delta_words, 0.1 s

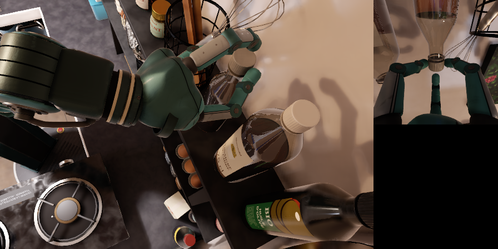R 109 256 198, 85 0 53, -45 -50 74, 35, tips 0 -27 152, 25 14 153, -19 11 151. Camera 1093, 12 93 36, 99 -13 0

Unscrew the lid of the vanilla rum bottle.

R away 2 cw 9 open 9t500494500i504503500m494504500
